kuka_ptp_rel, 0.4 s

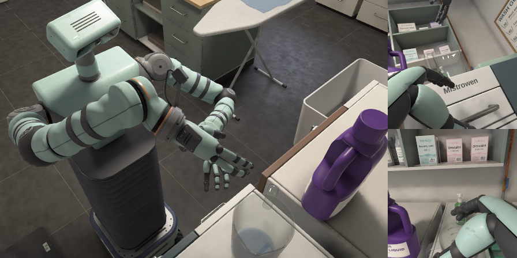R joints 121 35 -58 47 -119 75 -126, 630 15 1485, 27 72 -64, 96 -26 11, 79, tips 13 -6 104, 18 85 106, 4 86 106. L joints 41 48 -36 122 2 -41 98, 534 71 1168, 63 -63 -45, -57 0 -82, 77, tips 13 -1 105, 18 -80 105, 1 -100 101. Torso joints 304. Camera 853 -275 1954, -50 43 -75, 66 75 0

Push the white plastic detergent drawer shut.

R: PTP_REL {A1 -0.11, A2 -0.50, A3 0.04, A4 -0.99, A5 0.19, A6 -0.27, A7 -0.52}
L: PTP_REL {A1 -1.47, A2 3.11, A3 1.79, A4 3.86, A5 2.73, A6 -1.65, A7 0.41}
L: GRIP(80.6)
L: SET_thumb({thumb_x 0.0, thumb_y 4.8, thumb_z -1.4})
L: SET_index({index_x 0.1, index_y -4.6, index_z -0.7})
L: SET_middle({middle_x 1.2, middle_y 3.8, middle_z 1.7})
